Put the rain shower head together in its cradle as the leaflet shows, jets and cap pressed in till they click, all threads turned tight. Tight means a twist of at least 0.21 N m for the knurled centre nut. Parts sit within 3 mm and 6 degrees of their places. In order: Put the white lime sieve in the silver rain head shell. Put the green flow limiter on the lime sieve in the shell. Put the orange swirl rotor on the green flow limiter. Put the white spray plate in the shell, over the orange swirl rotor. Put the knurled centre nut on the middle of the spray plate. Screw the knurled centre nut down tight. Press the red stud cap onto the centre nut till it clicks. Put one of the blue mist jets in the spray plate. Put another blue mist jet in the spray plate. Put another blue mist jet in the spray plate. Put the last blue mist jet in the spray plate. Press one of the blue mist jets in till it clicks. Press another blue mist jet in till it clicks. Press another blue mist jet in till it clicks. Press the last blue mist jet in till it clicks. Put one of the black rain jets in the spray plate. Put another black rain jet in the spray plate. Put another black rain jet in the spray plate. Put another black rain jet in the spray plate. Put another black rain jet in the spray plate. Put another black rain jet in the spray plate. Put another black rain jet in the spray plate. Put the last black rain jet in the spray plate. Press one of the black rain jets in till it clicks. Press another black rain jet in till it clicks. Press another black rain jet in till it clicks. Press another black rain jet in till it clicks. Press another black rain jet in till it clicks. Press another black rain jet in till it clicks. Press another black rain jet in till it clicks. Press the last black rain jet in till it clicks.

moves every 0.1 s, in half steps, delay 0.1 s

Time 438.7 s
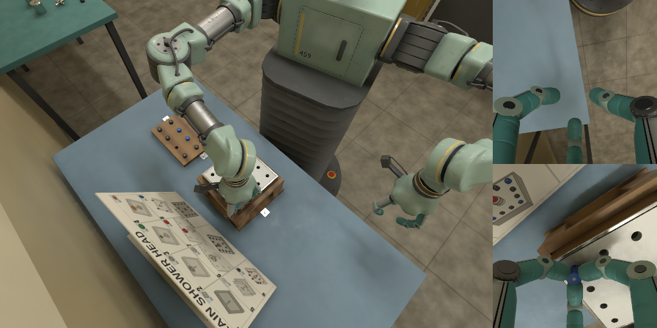C561 R491676323500600500533500594010t500486632i511506632m489506632e452606381 L586661312500600500544500590039t500527646i524486647m476486647e655593328

R499508504500528500500
R499506502
hold
hold
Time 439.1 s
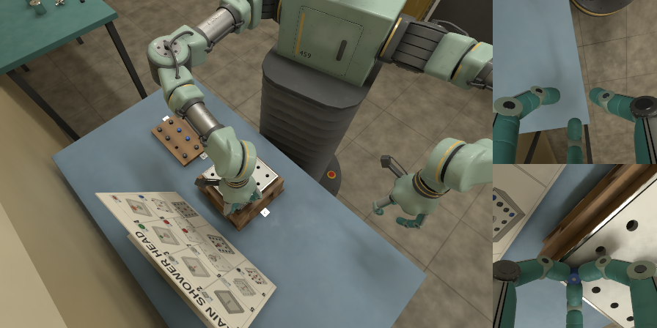C561 R491678323500600500550500587011t500486632i511507632m489506632e452608381 L586661312500600500544500590039t500527646i524486647m476486647e654593328

Rt500504498i494497496m506496497
Rt500501499i498499499m502499499
Rt500499500i501500500m499500500
Rt500498500i502501500m498501500
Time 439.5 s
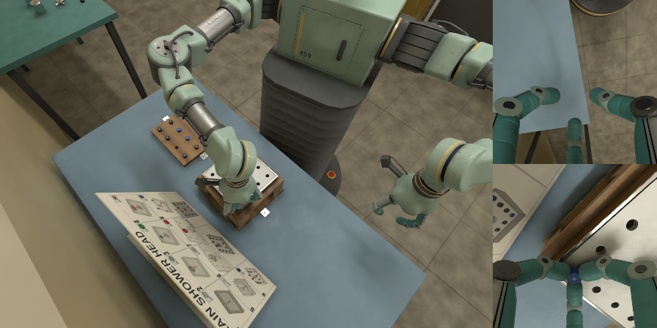C561 R491678323500600500550500587012t500485632i512507632m489506633e452608381 L586661312500600500544500590039t500527646i524486647m476486647e654593328

Rt500497500i503501500m497501500
Rt500496500i503502500m497502500
Rt500496500i504502500m495503499
Rm496503500
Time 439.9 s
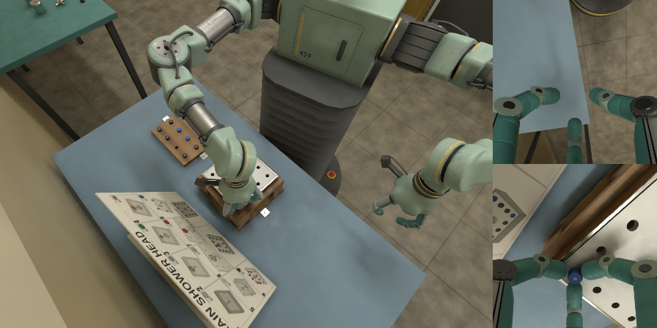C561 R491678323500600500550500587019t500481632i515509632m485508633e452608381 L586661312500600500544500590039t500527646i524486647m476486647e655593328

hold
Rt500499501
R499494504i501501500
R499476504
R496454509
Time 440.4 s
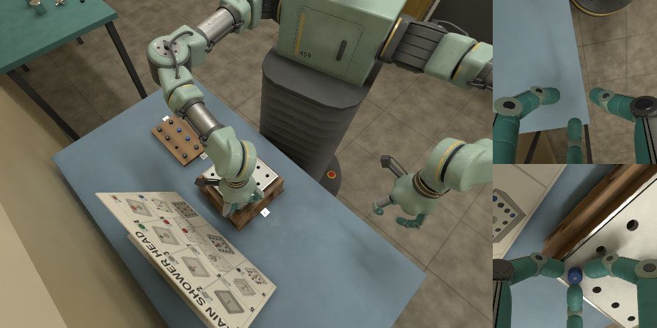C561 R491678323500600500550500587025t500479633i517510632m482510632e452608381 L586661312500600500544500590039t500527646i524486647m476486647e655593328

R482426529500502498500
R462416556500504498500
R431434592500506500500
R411468621500508500500
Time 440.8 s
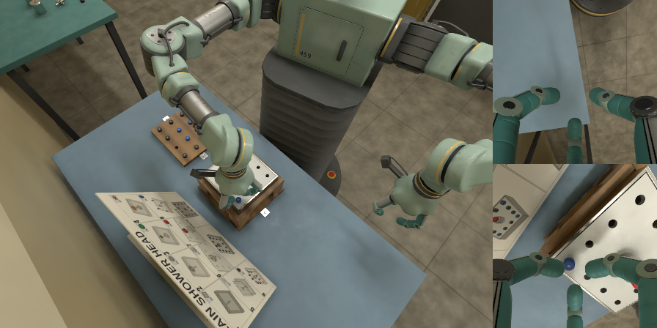C561 R488668326500600500551500586026t500479633i518511632m482510632e448601385 L587661312500600500544500590039t500527646i524486647m476486647e655593328

R399508638502508500500
R397534641502508500500
R401554638502508500500
R404566635502508500500
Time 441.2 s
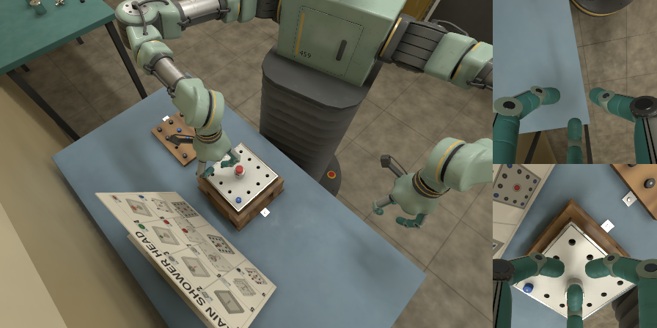C561 R472666347500600499555501584026t500479633i518511632m482510632e431600404 L586661312500600500544500590039t500527646i524486647m476486647e655593328

R405574633500508500500
R407580630500508500500
R410584626500508500500
R416586616502508500500
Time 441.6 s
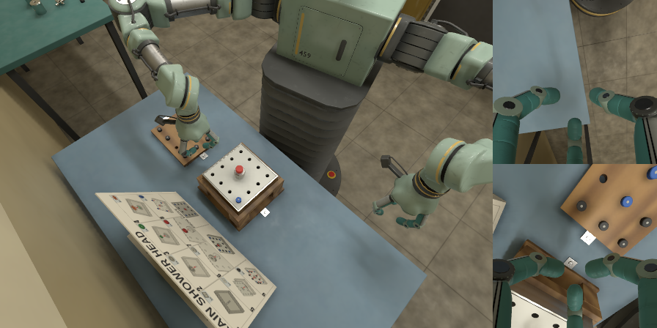C561 R458677366500600499558500582026t500479633i518511632m482510632e419607428 L586661312500600500544500590039t500527646i524486647m476486647e655593328

R432582596
R450574569500504502500
R474562539
R488550519
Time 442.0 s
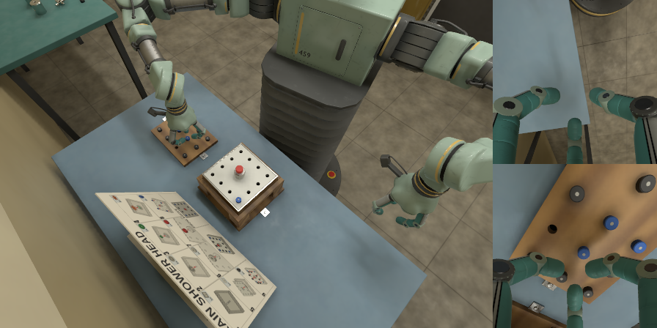C561 R445691385501600500561499579026t500479633i518511632m482510632e416614448 L586661312500600500544500590039t500527646i524486647m476486647e655593328

R497532507
R500514502
hold
hold
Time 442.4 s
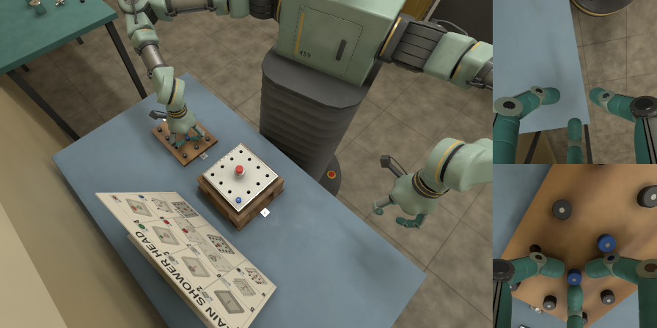C561 R442700388500600500562500579026t500479633i518511632m482510632e416618450 L586661312500600500544500590039t500527646i524486647m476486647e654593328

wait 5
R502498501t500505500i496498500m504498500
hold
Rt500505500i496498500m504497500
Rt500504500i496497500m504497500
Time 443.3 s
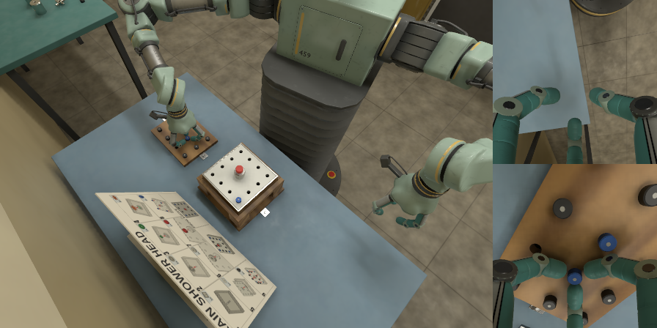C561 R442700388500600500562500579020t500482633i516510632m484509633e416618449 L586661312500600500544500590039t500527646i524486647m476486647e655593328

Rt500504500i496497500m504497500
Rt500504500i496497500m505498500
Rt500500499i499499499m502499499
Rt500503497i495497496m505497496
